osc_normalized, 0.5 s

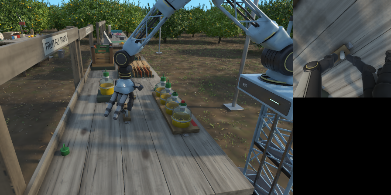R 770 -140 65, -1 0 -100, 61 79 0, 23, tips 0 -25 176, 30 124 157, 0 22 178, -30 124 158. Base. Camera 757 779 518, -10 -92 -39, -100 10 1

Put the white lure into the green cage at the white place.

[-0.003, 0.001, -0.022, 0.000, 0.000, 0.000, 1.00, 0.000, 0.032, 0.000, 0.000, 0.000, 0.000, 0.000, -0.040, 0.000, 0.000, 0.000, 0.000, 0.000, 0.000, 0.000]
